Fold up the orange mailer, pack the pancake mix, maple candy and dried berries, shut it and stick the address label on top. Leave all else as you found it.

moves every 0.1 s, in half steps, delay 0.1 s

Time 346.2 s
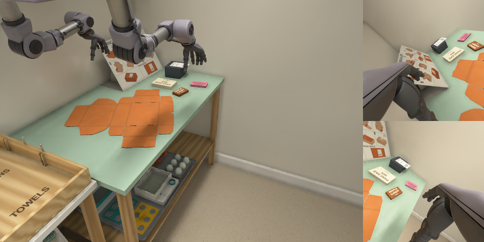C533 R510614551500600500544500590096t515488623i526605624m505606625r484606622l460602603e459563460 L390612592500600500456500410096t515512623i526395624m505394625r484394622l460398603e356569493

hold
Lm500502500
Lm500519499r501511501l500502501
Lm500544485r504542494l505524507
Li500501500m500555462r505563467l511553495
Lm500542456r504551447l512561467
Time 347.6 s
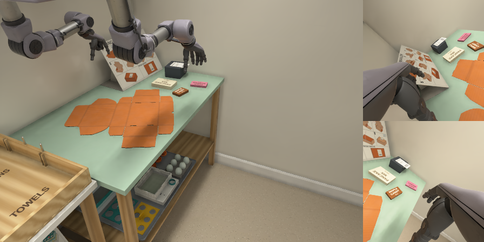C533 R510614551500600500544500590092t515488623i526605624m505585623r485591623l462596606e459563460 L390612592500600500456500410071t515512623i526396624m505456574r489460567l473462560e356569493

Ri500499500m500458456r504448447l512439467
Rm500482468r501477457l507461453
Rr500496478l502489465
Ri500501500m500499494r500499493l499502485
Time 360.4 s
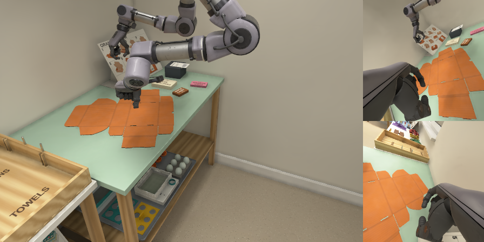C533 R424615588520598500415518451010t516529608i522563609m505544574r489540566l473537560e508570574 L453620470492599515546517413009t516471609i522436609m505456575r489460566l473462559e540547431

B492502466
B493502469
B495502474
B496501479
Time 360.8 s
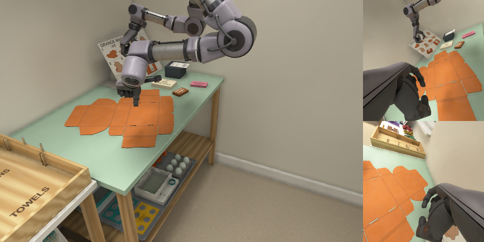C533 R435615594520598498411518459010t516529608i522563609m505544574r489540566l473537560e518570571 L453620473494599516538517409009t516471609i522436609m505456575r489460566l473462559e536547426

B497501485
B497501490
hold
hold
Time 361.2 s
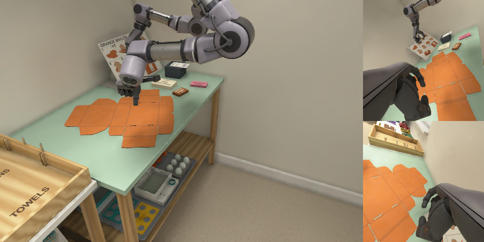C533 R439615595520598498409518462010t516529608i522563609m505544574r489540566l473537560e521570570 L453620474494599516535517408009t516471609i522436609m505456575r489460566l473462559e535547424

hold
hold
hold
R505504507496478502500 L497500500
R509506514492458503500 L494500500
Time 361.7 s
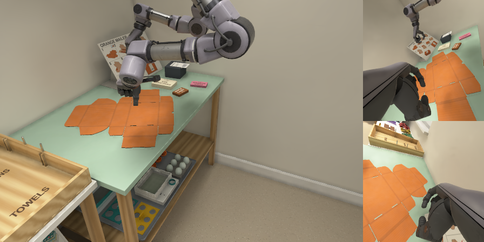C533 R439615595520598498410518460010t516529608i522563609m505544574r489540566l473537560e520570572 L453620474494599516535517408009t516471609i522436609m505456575r489460566l473462559e534547424

R511506518491448508500 L495500503
R511506518489448509500 L494500500
R515508519487448512500 L496500499
R515508522485450514500 L494500500
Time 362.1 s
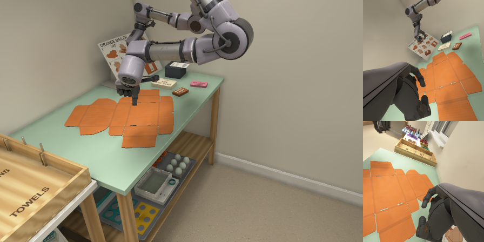C533 R441617599516599498430509429010t516529608i522563609m505544574r489540566l473537560e519567583 L452620474494599516535517408009t516471609i522436609m505456575r489460566l473462559e534548424

R517510523484452518500 L494500500
R514508523483454522500 L494500500
R511508523484462524500 L494500500
R508506521487468521500 L496502502
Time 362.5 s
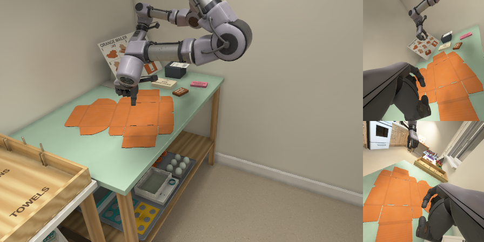C533 R444619603504599490458492410010t516529608i522563609m505544574r489540566l473537560e517563591 L451620475494599516535517408009t516471609i522436609m505456575r489460566l473462559e533548424

R507506514490478515500 L497502500500502500500
R503502508494486510500 L497500500
R503502505
R500502503499496501500
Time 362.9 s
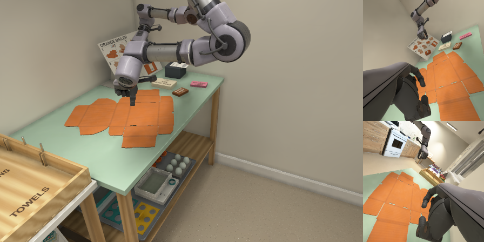C533 R445620605495598483473483405010t516529608i522563609m505544574r489540566l473537560e516561595 L450620475494599516534517408009t516471609i522436609m505456575r489460566l473462559e532549423

hold
hold
hold
hold
R500506500e503508500 L500508500e501506499
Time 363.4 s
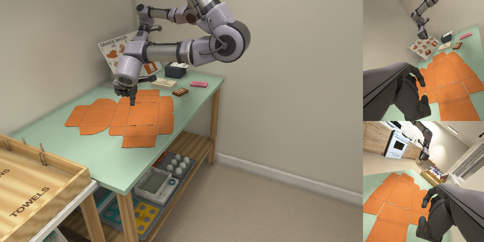C533 R445620605495598483474482405010t516529608i522563609m505544574r489540566l473537560e515561595 L450620475494599516534517408009t516471609i522436609m505456575r489460566l473462559e532549423

R500520500e503522500 L500522500e501520499
R500536500e503536500 L500536500e501534499
R500548500e499544499 L500546500e500542500
R500554500e497546497 L500554500e499546501
